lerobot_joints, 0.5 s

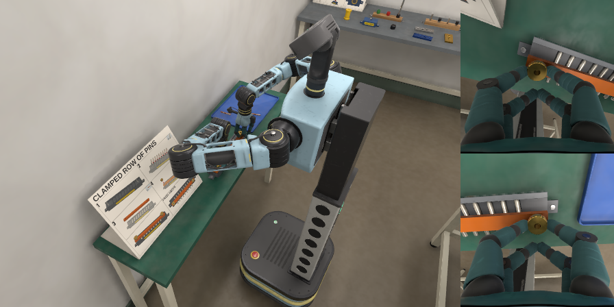R joints 64 43 -89 117 66 -84 164, 372 -118 61, -1 0 -100, 2 -100 0, 21, tips 18 -18 131, 19 19 131, -19 6 127, -19 -6 127. L joints 82 40 -109 120 72 -72 -164, 355 110 61, 0 0 -100, 37 -93 0, 22, tips 19 19 131, 19 -20 131, -19 -5 127, -19 7 127. Torso joints 696. Base. Camera -191 911 1134, 37 -59 -72, -85 -53 1
{"right_j1.pos": 64.3, "right_j2.pos": 42.9, "right_j3.pos": -89.4, "right_j4.pos": 116.7, "right_j5.pos": 65.6, "right_j6.pos": -83.5, "right_j7.pos": 163.7, "right_grip.pos": 19, "right_thumb_x.pos": 18.2, "right_thumb_y.pos": -18.3, "right_thumb_z.pos": 131.0, "right_index_x.pos": 18.6, "right_index_y.pos": 19.3, "right_index_z.pos": 131.3, "right_middle_x.pos": -18.6, "right_middle_y.pos": 6.2, "right_middle_z.pos": 126.9, "right_ring_x.pos": -18.6, "right_ring_y.pos": -5.9, "right_ring_z.pos": 126.9, "left_j1.pos": 81.8, "left_j2.pos": 40.1, "left_j3.pos": -109.0, "left_j4.pos": 119.8, "left_j5.pos": 71.7, "left_j6.pos": -72.5, "left_j7.pos": -164.4, "left_grip.pos": 20, "left_thumb_x.pos": 18.9, "left_thumb_y.pos": 18.5, "left_thumb_z.pos": 131.1, "left_index_x.pos": 18.6, "left_index_y.pos": -19.5, "left_index_z.pos": 131.2, "left_middle_x.pos": -18.6, "left_middle_y.pos": -5.3, "left_middle_z.pos": 126.7, "left_ring_x.pos": -18.6, "left_ring_y.pos": 6.8, "left_ring_z.pos": 126.9, "t1.pos": 696.1, "forward.pos": 0.0, "left.pos": 0.0, "turn_left.pos": 0.0}

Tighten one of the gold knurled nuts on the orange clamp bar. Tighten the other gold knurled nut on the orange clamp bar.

{"right_j1.pos": 67.3, "right_j2.pos": 44.4, "right_j3.pos": -92.4, "right_j4.pos": 116.3, "right_j5.pos": 67.3, "right_j6.pos": -81.4, "right_j7.pos": 126.2, "right_grip.pos": 33, "right_thumb_x.pos": 18.3, "right_thumb_y.pos": -28.3, "right_thumb_z.pos": 131.3, "right_index_x.pos": 18.6, "right_index_y.pos": 28.4, "right_index_z.pos": 131.5, "right_middle_x.pos": -18.6, "right_middle_y.pos": 20.7, "right_middle_z.pos": 130.2, "right_ring_x.pos": -18.6, "right_ring_y.pos": -20.4, "right_ring_z.pos": 130.1, "left_j1.pos": 78.5, "left_j2.pos": 38.7, "left_j3.pos": -105.1, "left_j4.pos": 117.0, "left_j5.pos": 71.3, "left_j6.pos": -74.6, "left_j7.pos": -129.6, "left_grip.pos": 33, "left_thumb_x.pos": 19.0, "left_thumb_y.pos": 27.7, "left_thumb_z.pos": 130.4, "left_index_x.pos": 18.6, "left_index_y.pos": -28.6, "left_index_z.pos": 130.4, "left_middle_x.pos": -18.6, "left_middle_y.pos": -20.8, "left_middle_z.pos": 129.0, "left_ring_x.pos": -18.6, "left_ring_y.pos": 20.3, "left_ring_z.pos": 129.2, "t1.pos": 696.5, "forward.pos": 0.0, "left.pos": -0.1, "turn_left.pos": 0.0}
